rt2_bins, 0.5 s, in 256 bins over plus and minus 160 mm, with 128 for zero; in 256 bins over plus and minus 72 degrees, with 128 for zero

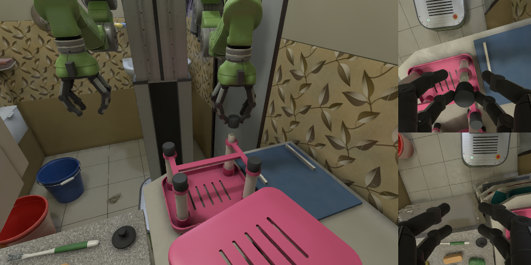R 334 -203 232, 0 0 -100, 0 100 0, 39, tips 18 -28 147, 18 27 146, -18 27 146, -18 -27 146. L 416 184 214, 0 0 -100, 13 99 0, 47, tips 18 31 147, 18 -32 147, -18 -20 150, -18 21 150. Base. Camera 901 2 487, -82 15 -55, 18 98 -1

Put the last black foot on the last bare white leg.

0 128 128 128 128 128 128 174 128 128 128 128 128 128 128 128 128 128 128 128 127 128 101 128 128 128 159 128 128 128 128 128 128 128 128 128 128 128 128 128 128 128
